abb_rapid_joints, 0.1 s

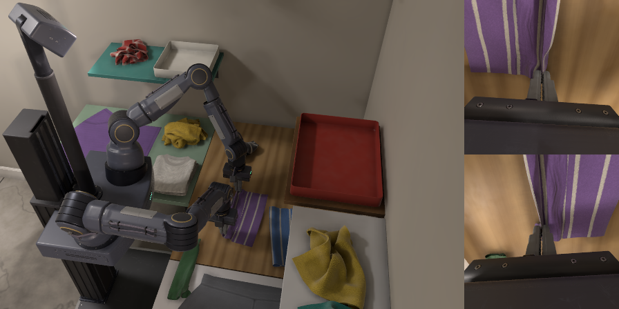R joints 4 84 44 87 -87 64 -4, 458 39 776, 3 0 -100, 99 -10 3, 3. L joints 25 57 16 97 -62 37 -59, 480 264 777, 3 0 -100, -99 10 -3, 3. Torso joints 563. Base. Camera 681 -927 2154, -13 70 -70, 99 16 -2
T_ROB_R: MoveAbsJ [4.3,84.4,43.8,87.1,-86.5,64.0,-4.4], vmax, fine, tool0;
T_ROB_R: g_MoveTo 2.6;
T_ROB_L: MoveAbsJ [25.0,56.8,16.0,96.9,-62.1,36.6,-58.7], vmax, fine, tool0;
T_ROB_L: g_MoveTo 2.7;
Set_torso [563.3];
Set_base [0.0,0.0,0.0];

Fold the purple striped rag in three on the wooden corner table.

T_ROB_R: MoveAbsJ [4.6,83.9,44.7,88.1,-87.5,64.7,-3.4], vmax, fine, tool0;
T_ROB_R: g_MoveTo 4.4;
T_ROB_L: MoveAbsJ [24.8,55.7,15.9,98.0,-62.6,35.9,-58.2], vmax, fine, tool0;
T_ROB_L: g_MoveTo 4.3;
Set_torso [564.5];
Set_base [0.2,0.0,0.0];
